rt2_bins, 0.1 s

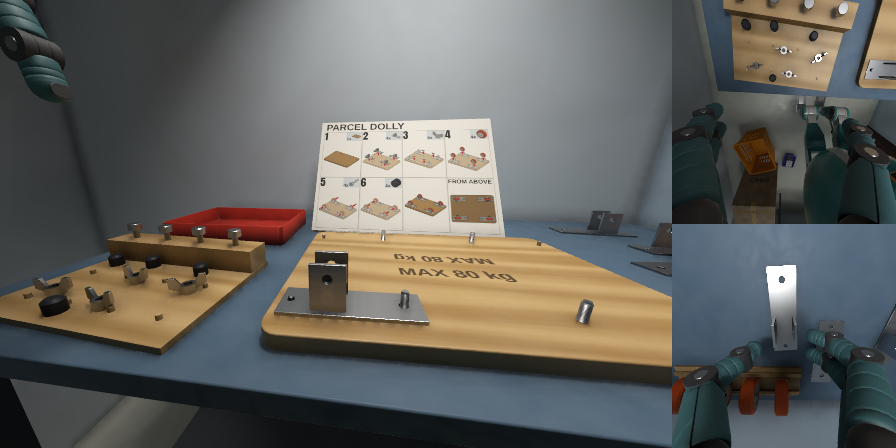R 564 -506 88, 1 0 -100, 100 7 1, 48, tips 0 -33 145, 12 32 146, -12 32 147. L 328 292 209, 0 0 -100, 0 -100 0, 126, tips 0 75 145, 12 -74 147, -12 -74 147. Base. Camera 190 12 153, 96 12 -25, 13 -99 0

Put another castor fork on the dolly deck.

0 128 128 124 128 128 128 157 128 128 128 128 128 128 128 128 128 128 128 128 128 128 128 0 128 128 128 128 128 128 128 128 128 128 128 128
